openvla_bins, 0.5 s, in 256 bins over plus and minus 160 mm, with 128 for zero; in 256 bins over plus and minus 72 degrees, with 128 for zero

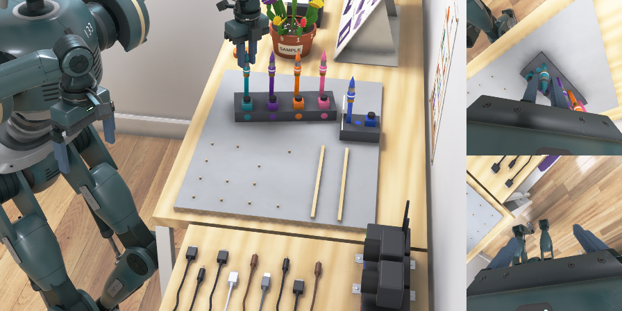R -281 -8 1497, 1 81 59, -60 48 -64, 110. L 35 -250 2050, 0 80 60, 82 -34 46, 23. Base. Camera 1967, -1 -81 -59

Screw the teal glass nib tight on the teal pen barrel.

128 128 128 128 128 128 255 128 128 128 128 128 128 31 128 128 128
